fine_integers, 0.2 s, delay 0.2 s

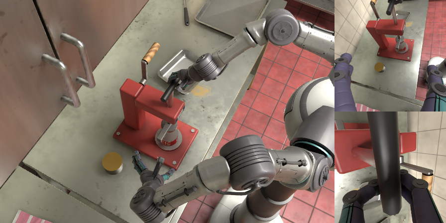R 470 53 400, 58 15 -80, 80 8 59, 0, tips 0 -7 93, 8 1 95, -8 0 94. L 329 352 534, 42 -66 -63, -91 -29 -30, 83, tips 0 50 96, 8 -49 97, -8 -49 97. Camera 127 614 1403, 26 -41 -88, -83 -56 2
47016,5311,40002,17784,20201,7358,0,0,-725,9309,760,138,9500,-760,-15,9448,32934,35194,53442,20024,-16944,11957,8320,0,5004,9598,760,-4936,9670,-760,-4936,9670

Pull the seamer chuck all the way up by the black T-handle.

46780,5314,40457,17752,20173,7444,0,0,982,8218,760,-1154,8702,-760,-1211,8647,32658,35168,53525,20021,-16963,11986,8320,0,5004,9598,760,-4936,9670,-760,-4936,9670
